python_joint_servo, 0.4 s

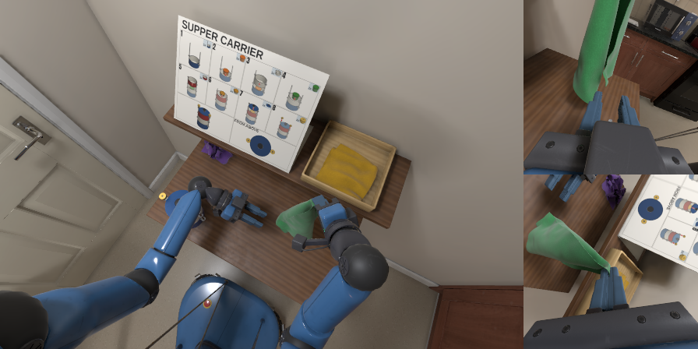R joints -3 17 135 25 -109 60, 531 -99 432, 58 43 -69, 38 60 70, 2. L joints 4 4 89 71 -91 -79, 475 34 199, 7 -94 -33, -98 -13 15, 28. Torso joints 792. Base. Camera 293 -51 1037, 36 17 -92, 47 -88 2
right.servo_j([-0.061, 0.302, 2.364, 0.436, -1.909, 1.047])
right.gripper.move(0.002)
left.servo_j([0.074, 0.065, 1.552, 1.231, -1.582, -1.370])
left.gripper.move(0.028)
torso.move(0.792)
base.move(0.000, 0.000, 0.000)

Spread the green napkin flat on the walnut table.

right.servo_j([-0.061, 0.302, 2.363, 0.436, -1.909, 1.046])
right.gripper.move(0.003)
left.servo_j([0.045, 0.097, 1.504, 1.235, -1.569, -1.301])
